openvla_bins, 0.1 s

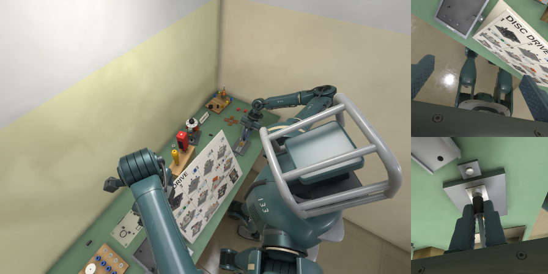R 227 4 1133, -27 85 45, 83 44 -35, 13. L -116 181 524, 1 60 80, 23 -78 58, 110. Base. Camera 958, -1 -60 -80

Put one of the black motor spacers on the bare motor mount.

128 129 129 128 128 128 1 128 128 128 128 128 128 255 128 128 128
